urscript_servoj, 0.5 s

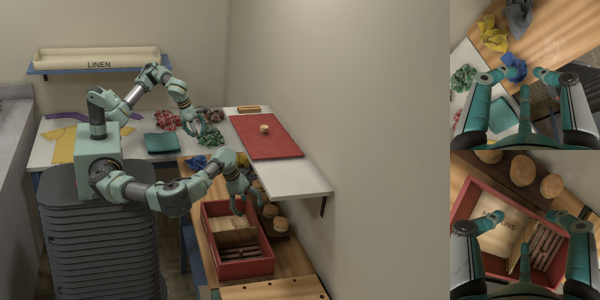R joints 116 54 -106 106 -121 90 -66, 563 -303 152, 43 -1 -90, 3 -100 3, 78, tips 0 -47 146, 40 23 147, -40 23 146. L joints 128 42 -98 121 -109 101 -49, 449 160 232, 37 -4 -93, -11 -99 0, 32, tips 0 24 146, 21 -12 146, -20 -12 146. Torso joints 208. Base. Camera 127 -1621 1156, 22 85 -49, 97 -22 4
servoj([2.0308, 0.9415, -1.8450, 1.8557, -2.1176, 1.5756, -1.1461]) # right
rq_move(116) # right
set_thumb([0.000, -0.047, 0.146]) # right
set_index([0.040, 0.023, 0.147]) # right
set_middle([-0.040, 0.023, 0.146]) # right
servoj([2.2367, 0.7253, -1.7078, 2.1137, -1.9031, 1.7653, -0.8509]) # left
rq_move(198) # left
set_thumb([0.000, 0.024, 0.146]) # left
set_index([0.021, -0.012, 0.146]) # left
set_middle([-0.020, -0.012, 0.146]) # left
set_torso([0.208])
set_base([0.000, 0.000, 0.0000])

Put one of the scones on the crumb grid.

servoj([1.9993, 0.9883, -1.8731, 1.8488, -2.1778, 1.4311, -1.3741]) # right
rq_move(115) # right
set_thumb([0.000, -0.047, 0.147]) # right
set_middle([-0.021, -0.012, 0.146]) # left
set_base([0.000, 0.000, 0.0002])
